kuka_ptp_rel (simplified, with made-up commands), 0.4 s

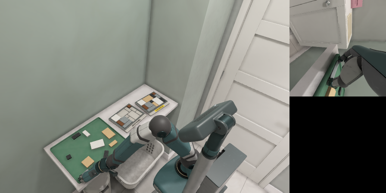R joints -55 30 118 -22 -57, 418 469 17, 67 7 -74, -11 99 0, 36, tips 15 12 125, 15 81 126, 6 44 71. Torso joints 594. Base. Camera -173 604 1109, 55 -52 -65, -64 -76 7

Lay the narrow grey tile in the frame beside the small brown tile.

PTP_REL {A1 0.33, A2 -0.18, A3 -2.00, A4 4.78, A5 4.50}
GRIP(20.6)
SET_index({index_x 0.8, index_y -1.2, index_z -1.0})
SET_middle({middle_x 0.0, middle_y 0.0, middle_z -1.4})
